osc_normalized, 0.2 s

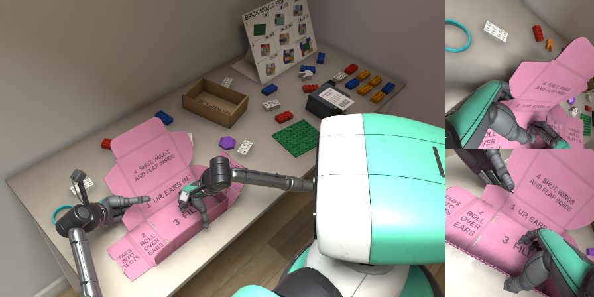R 458 -16 29, -24 11 -97, 97 -1 -24, 85, tips 17 -2 124, 21 94 126, 5 101 123, -13 92 121, -27 93 107. L 577 84 79, -27 -92 -28, -71 -1 71, 85, tips 15 3 125, 21 -98 125, 4 -96 125, -12 -97 122, -28 -99 105. Base. Camera 8 378 945, 46 -51 -73, -70 -71 5

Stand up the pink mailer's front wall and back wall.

[0.000, 0.000, 0.000, 0.000, 0.000, 0.000, -0.46, 0.001, -0.007, -0.002, 0.000, 0.000, 0.000, 0.000, 0.000, 0.000, 0.000, 0.000, 0.000, 0.000, 0.000, 0.000, -0.079, -0.001, -0.020, 0.014, -0.085, -0.047, -0.93, 0.000, 0.017, 0.000, 0.000, -0.010, 0.000, 0.000, -0.014, 0.000, 0.000, -0.013, 0.000, -0.001, -0.020, -0.009, 0.000, 0.000, 0.000]
